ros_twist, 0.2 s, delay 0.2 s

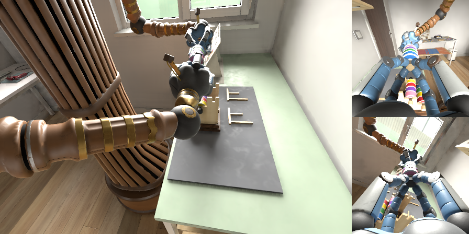R 434 -126 335, 5 100 2, 95 -4 -29, 21, tips 0 -19 179, 21 0 178, -1 22 179, -20 0 179. L 440 35 338, -3 -100 -2, -77 1 64, 16, tips 0 17 178, 17 0 178, 0 -18 178, -18 0 179. Base. Camera 470 -690 602, -17 73 -66, 99 13 -11

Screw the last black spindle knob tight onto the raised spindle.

right_twist: {linear: {x: 0.002, y: -0.001, z: 0.002}, angular: {x: 0.05, y: 0.55, z: 0.00}}
right_gripper: {position: 0.006}
right_thumb: {thumb_x: 0.000, thumb_y: 0.000, thumb_z: 0.000}
right_index: {index_x: -0.001, index_y: -0.005, index_z: 0.000}
right_middle: {middle_x: 0.006, middle_y: 0.001, middle_z: 0.001}
right_ring: {ring_x: 0.000, ring_y: 0.000, ring_z: 0.000}
left_twist: {linear: {x: -0.004, y: 0.003, z: -0.003}, angular: {x: -0.08, y: -1.84, z: -0.02}}
left_gripper: {position: 0.001}
left_thumb: {thumb_x: 0.000, thumb_y: 0.000, thumb_z: 0.000}
left_index: {index_x: 0.000, index_y: 0.000, index_z: 0.000}
left_middle: {middle_x: 0.000, middle_y: 0.000, middle_z: 0.000}
left_ring: {ring_x: 0.000, ring_y: 0.000, ring_z: 0.000}
cmd_vel: {linear: {x: 0.000, y: 0.000}, angular: {z: 0.00}}
